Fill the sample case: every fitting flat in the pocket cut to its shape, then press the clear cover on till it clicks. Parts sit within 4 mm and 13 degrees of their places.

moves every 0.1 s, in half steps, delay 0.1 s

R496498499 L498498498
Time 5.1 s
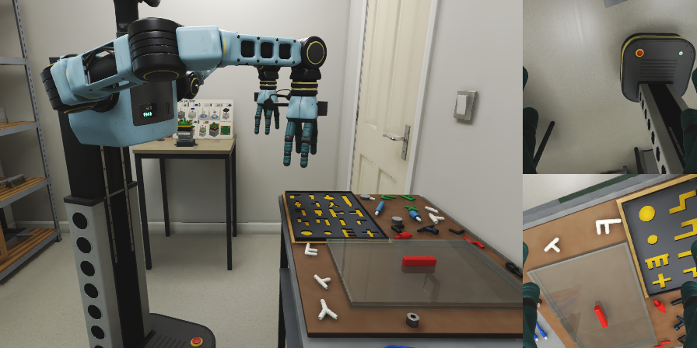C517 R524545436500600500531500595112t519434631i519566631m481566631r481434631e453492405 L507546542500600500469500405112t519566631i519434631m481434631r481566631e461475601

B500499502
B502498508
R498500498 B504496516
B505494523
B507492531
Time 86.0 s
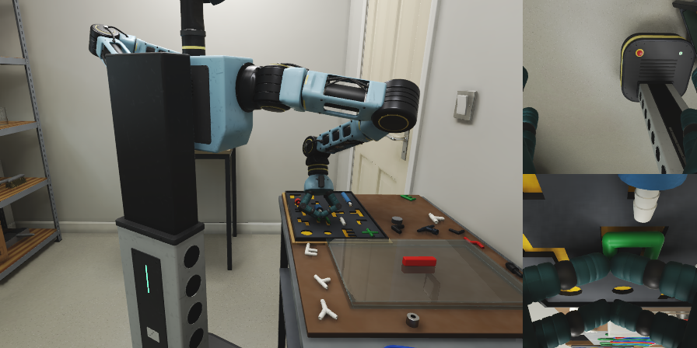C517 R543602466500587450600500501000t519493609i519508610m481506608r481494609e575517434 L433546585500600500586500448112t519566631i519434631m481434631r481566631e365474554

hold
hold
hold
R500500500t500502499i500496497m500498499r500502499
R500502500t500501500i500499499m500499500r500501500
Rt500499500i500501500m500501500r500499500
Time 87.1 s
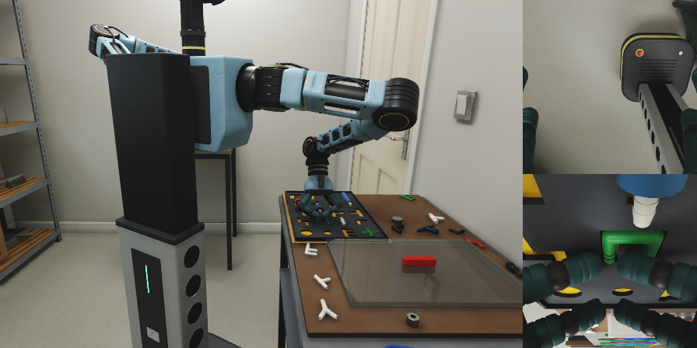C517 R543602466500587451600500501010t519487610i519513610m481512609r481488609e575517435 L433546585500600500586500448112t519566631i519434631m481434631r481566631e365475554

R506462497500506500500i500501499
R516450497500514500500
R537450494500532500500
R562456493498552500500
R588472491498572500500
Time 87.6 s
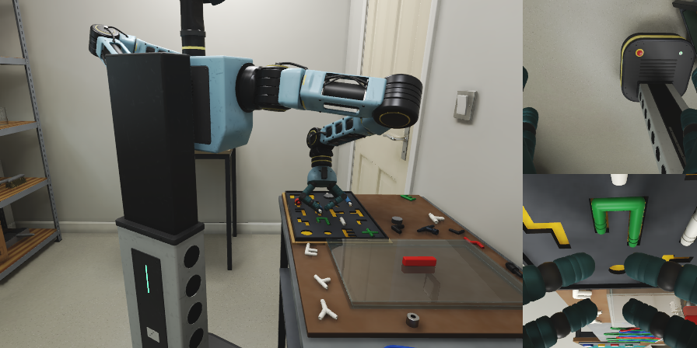C517 R546594466497587451600500494017t519484610i519516609m481516609r481483609e573514429 L433546585500600500586500448112t519566631i519434631m481434631r481566631e365475554

R606484492498584500500
R618494492498590500500
R625498493498590498500
R629498494498590498500
R631498496498586498500
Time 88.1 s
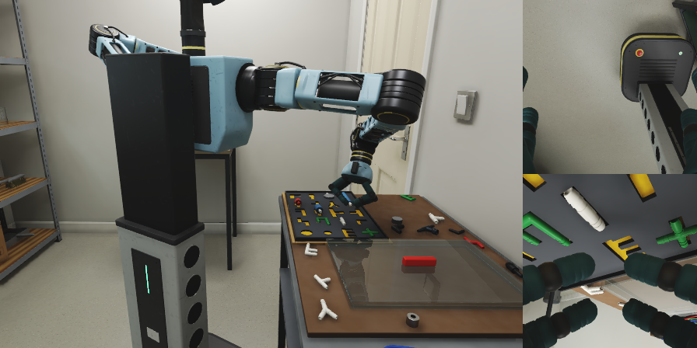C517 R566591465470586459581501441017t519484610i519516609m481516609r481483609e569512419 L433546585500600500586500448112t519566631i519434631m481434631r481566631e365475554

R627498496500580498500
R619500498500572498500
R603504496500560498500
R583510498500548498500
R557516498500532498500
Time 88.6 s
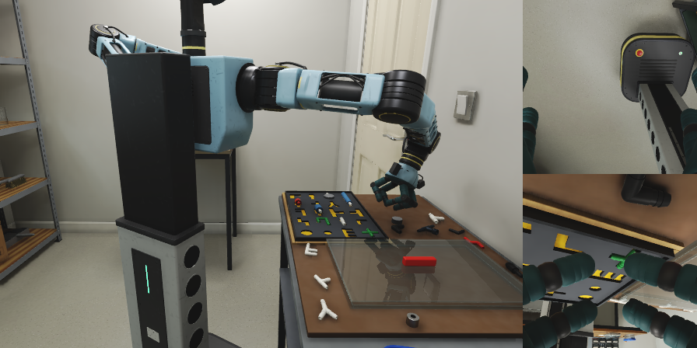C517 R591591464452586481538500407017t519484610i519516609m481516609r481483609e571512423 L433546585500600500586500448112t519566631i519434631m481434631r481566631e365475554

R535518500500520498500
R516514499
hold
hold
hold
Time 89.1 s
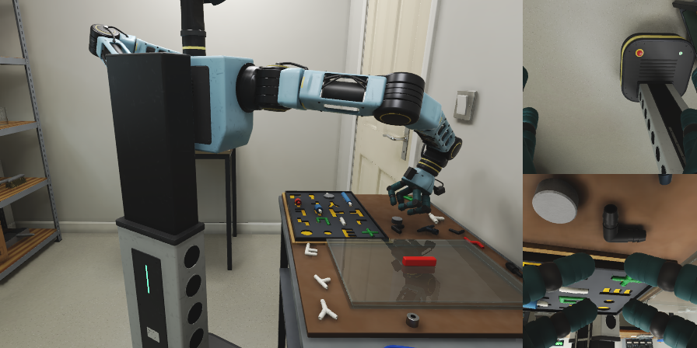C517 R599594464450586488523500403017t519484610i519516609m481516609r481483609e573513427 L433546585500600500586500448112t519566631i519434631m481434631r481566631e365475554

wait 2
R491506497t500498500i500502500m500502500r500498500
R485512496
R479520496500502500500
R477526494
R477530494
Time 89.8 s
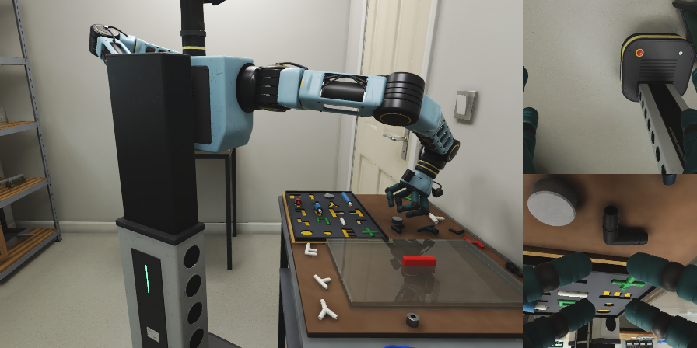C517 R597596464450586488523500403020t519482610i519518609m481518609r481482609e572513426 L433546585500600500586500448112t519566631i519434631m481434631r481566631e365475554

R479534494500502500500
R485532496
R489528498
R493522497
R498516498
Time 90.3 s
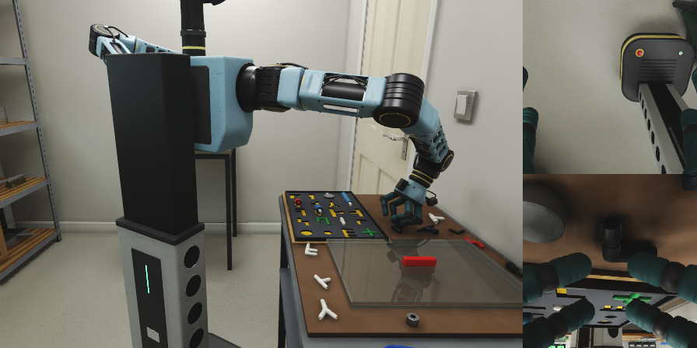C517 R594602463450586489522500402021t519482610i519518609m481518609r481481609e572514427 L433546585500600500586500448112t519566631i519434631m481434631r481566631e365475554

hold
hold
hold
hold
Rt500506500i500495500m500495500r500505500
hold
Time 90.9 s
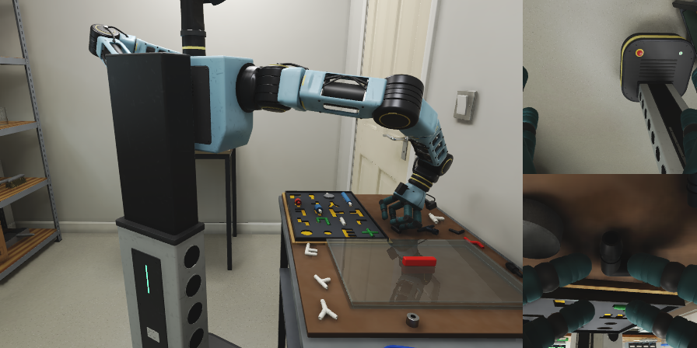C517 R594604463450586489522500402021t519482610i519518609m481518609r481481609e573515428 L433546585500600500586500448112t519566631i519434631m481434631r481566631e365475554

Rt500506499i500495500m500495500r500505500
Rt500506499i500495500m500495500r500505500
Rt500505500i500495500m500495500r500505500
Rt500503500i500495500m500495500r500505500
Rt500499500i500501500m500495500r500505500
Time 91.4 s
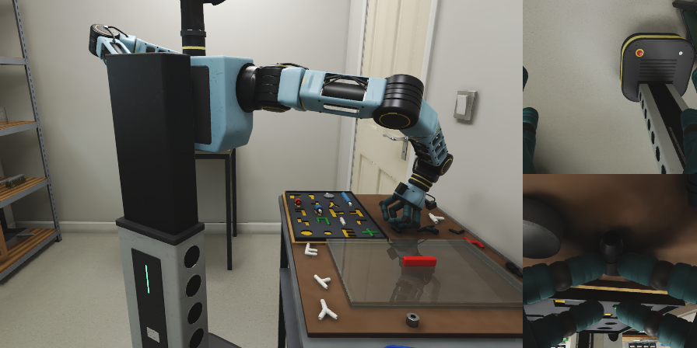C517 R594604463450586489522500402006t519490609i519512609m481512609r481488609e573515428 L433546585500600500586500448112t519566631i519434631m481434631r481566631e365475554

Rm500495500r500505500
Rt500502499i500498498m500499499r500501499
Rt500504498i500494497m500498497r500503497
R498498498
R498496498t500503498
R498490498
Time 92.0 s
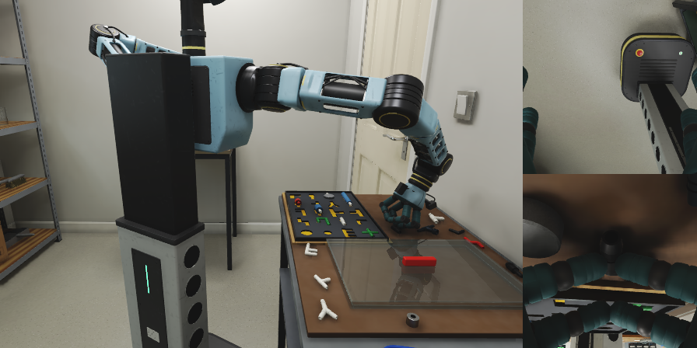C517 R594604463450586489522500402004t519491609i519511609m481507608r481494608e573515428 L433546585500600500586500448112t519566631i519434631m481434631r481566631e365475554

R498482498
R496472501t500503498
R494464503t500504498i500495497m500497498r500503498
R486454511t500503498m500498499r500502498
R472442523500502500500t500502499i500496498r500501499
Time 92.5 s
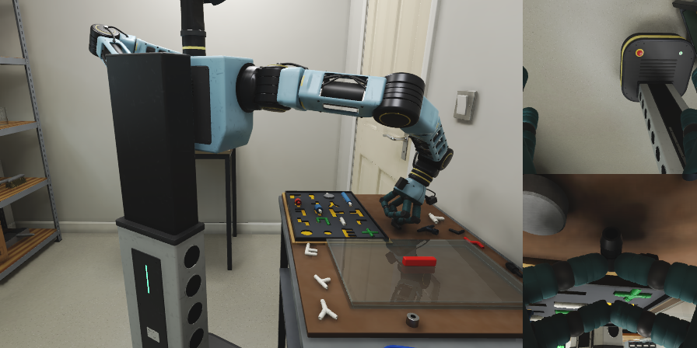C517 R593600464450586489522500402003t519491609i519510609m481507607r481494608e572514425 L433546585500600500586500448112t519566631i519434631m481434631r481566631e365475554

R449442543500506500500
R424450566500508500500t500503498i500495497r500502498
R403466586500510502500i500494496m500497498r500503498
R385480601500512502500t500504497r500504497
R377490611500514502500i500493495m500496497r500505497
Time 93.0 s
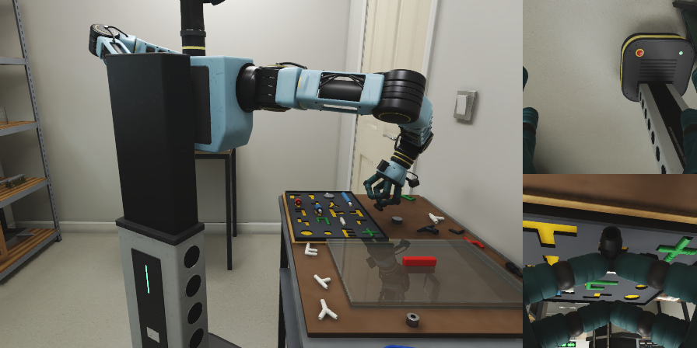C517 R581590475450586491518500402003t519491609i519510609m481506607r481494608e570512421 L433546585500600500586500448112t519566631i519434631m481434631r481566631e365475554

R371496614500514502500t500505497i500492495m500495497
R370498616500514502500i500492494r500505496e524504557
R370498616502512502500e527504573
R370498616502512502500e525504587
R369498614502512502500e523504598
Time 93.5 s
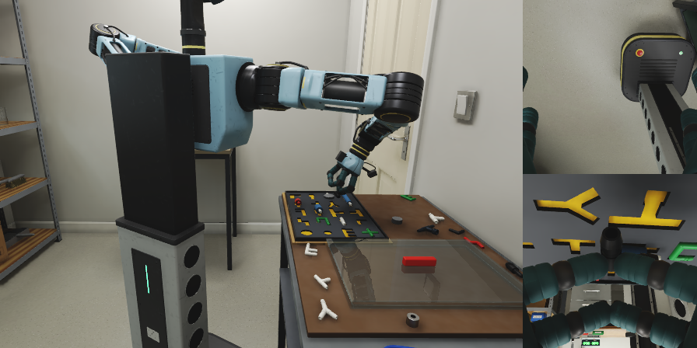C517 R556590499449586495509499400003t519492609i519510609m481506607r481494607e574513430 L433546585500600500586500448112t519566631i519434631m481434631r481566631e365474554

R373500609502512502500
R380500604500512502500
R396508591
R415522573502508502500
R440534551
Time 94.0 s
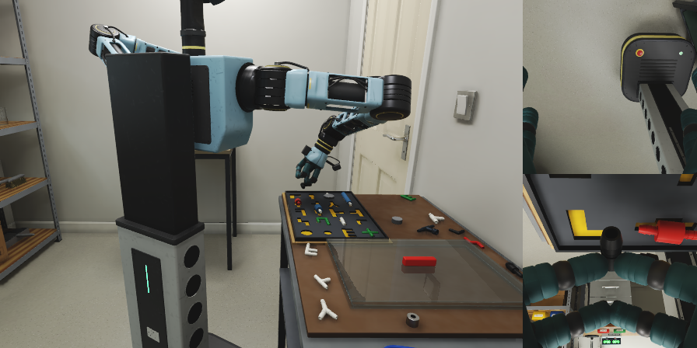C517 R533590520449586498502499400003t519492609i519510609m481506607r481494607e578514450 L433546586500600500586500448112t519566631i519434631m481434631r481566631e365474554

R462538529502504500500
R480530514
hold
R498508500t500503497i500494495m500497498r500503498
Rt500502498i500496497m500499499r500501499
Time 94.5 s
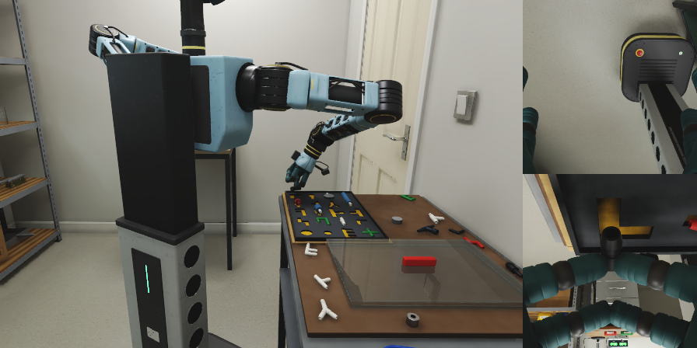C517 R527596526449586499500499400003t519492609i519510609m481506607r481494607e577517460 L433546585500600500586500448112t519566631i519434631m481434631r481566631e364474554

hold
Rt500502499
Rm500499499
hold
hold
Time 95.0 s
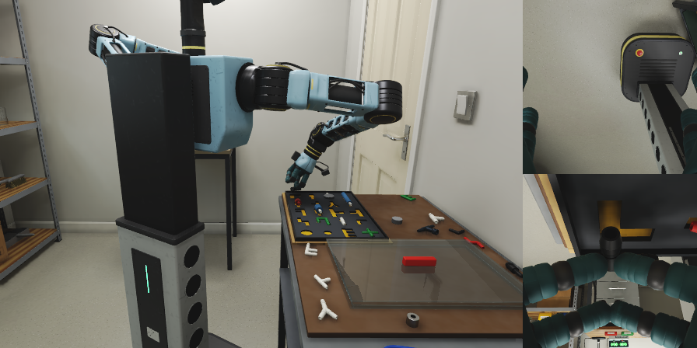C517 R527596526449586500500500400003t519491609i519510609m481507607r481494608e577517460 L433546585500600500586500448112t519566631i519434631m481434631r481566631e364475554

hold
hold
R500502498505500505500
R498506498508502511500
R498512498511502516500
R498516498513502516500
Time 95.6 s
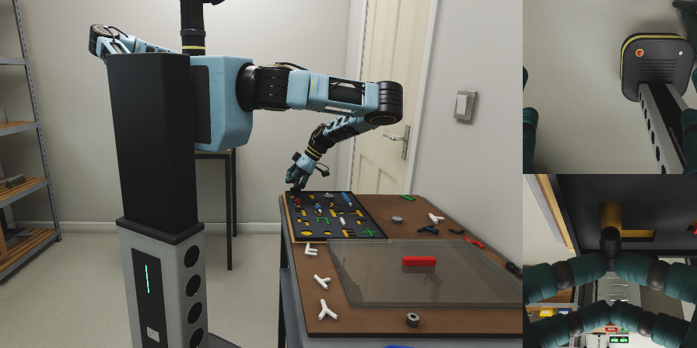C517 R526597526446584502500502400003t519491609i519510609m481507607r481494608e577518459 L433546586500600500586500448112t519566631i519434631m481434631r481566631e364474554

R500518498510502512500
R500516498
R500512498
R500508500
hold
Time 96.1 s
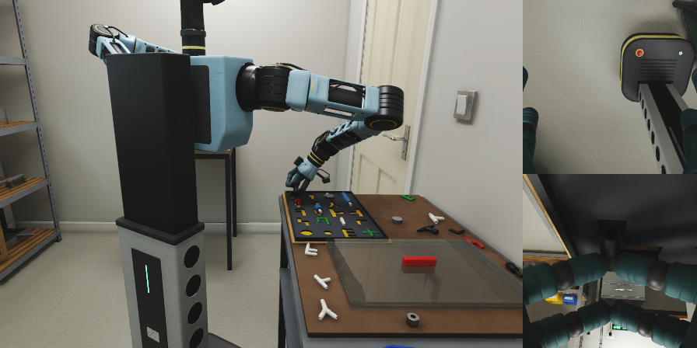C517 R526600526440580507499507400003t519491609i519510609m481507607r481494608e577521457 L433546585500600500586500448112t519566631i519434631m481434631r481566631e364475554

R500502498
hold
hold
R500500498t500501499i500498499m500499500r500501500
Rt500499500i500499500m500499500r500499500
Rt500498500i500502500m500502500r500498500
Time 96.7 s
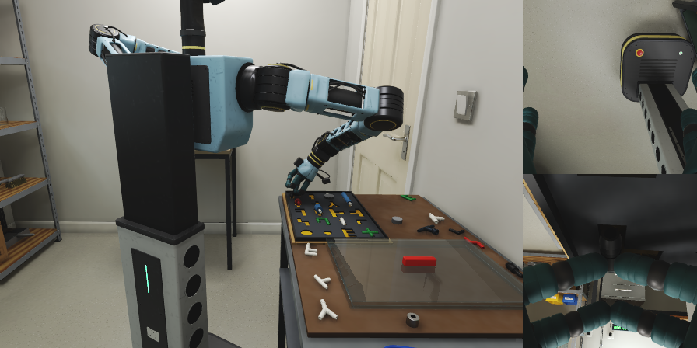C517 R526601526440580507499507400003t519491609i519510609m481507608r481493608e577521457 L433546585500600500586500448112t519566631i519434631m481434631r481566631e364474554

R500498498t500496500i500505500m500505500r500496500
R500496498t500492500i500508500m500510500r500491500
R500492498m500509501r500491501
R500484498
R500474498
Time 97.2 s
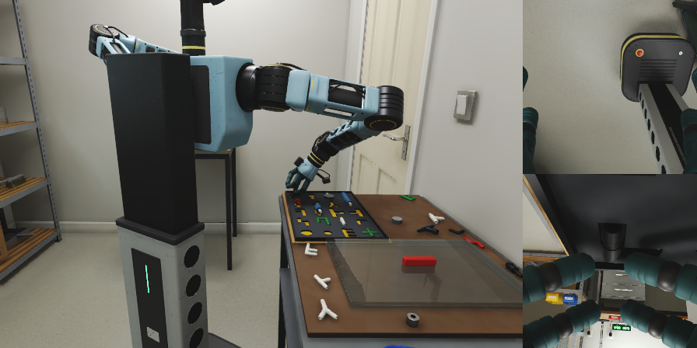C517 R526600526440580507498507400018t519483609i519517609m481516608r481485609e577521457 L433546585500600500586500448112t519566631i519434631m481434631r481566631e364474554

R507458493500504500500
R518446485500510500500r500499500
R545448466498524498500
R574458447497538496500
R603474427495550497500
